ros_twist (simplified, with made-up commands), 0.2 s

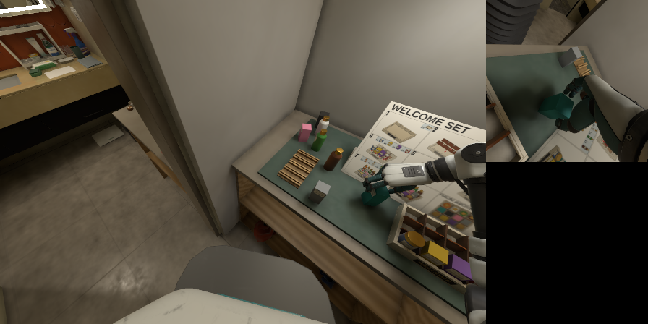R 454 -393 89, 16 -1 -99, 1 100 -1, 56, tips 14 11 124, 24 82 125, 6 82 125, -10 41 63, -22 40 56. Base. Camera 94 10 594, 61 13 -78, 20 -98 -1

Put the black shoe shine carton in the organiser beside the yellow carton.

twist: {linear: {x: 0.000, y: -0.002, z: 0.006}, angular: {x: 0.00, y: 0.00, z: 0.00}}
gripper: {position: 0.056}
thumb: {thumb_x: 0.000, thumb_y: 0.000, thumb_z: 0.000}
index: {index_x: 0.000, index_y: -0.001, index_z: 0.005}
middle: {middle_x: 0.000, middle_y: 0.000, middle_z: 0.000}
ring: {ring_x: 0.000, ring_y: 0.000, ring_z: 0.008}
little: {little_x: -0.001, little_y: 0.001, little_z: 0.006}
cmd_vel: {linear: {x: 0.000, y: 0.000}, angular: {z: 0.00}}
